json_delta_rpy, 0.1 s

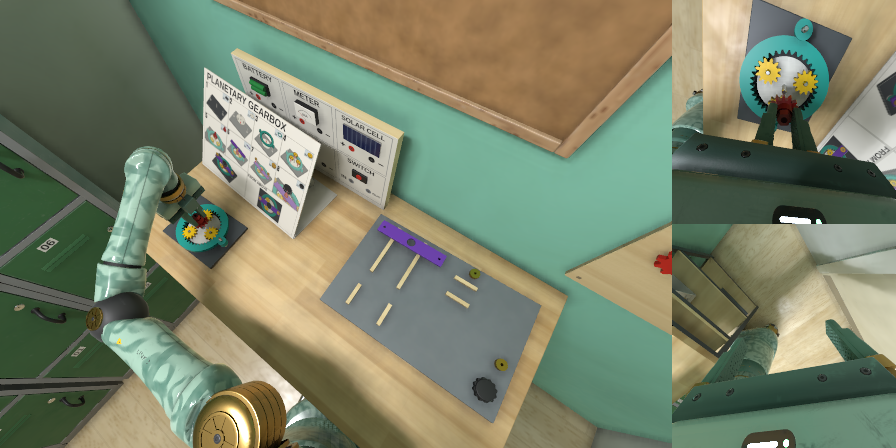R 505 -403 188, 0 0 -100, 0 -100 0, 110. L 96 739 93, 0 -2 -100, 85 52 -1, 21. Camera 275 229 776, 18 41 -89, 88 -46 -4

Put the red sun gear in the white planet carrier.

{"left": {"position": {"x": -2.8, "y": 2.4, "z": -0.7}, "grip": 0.07}}
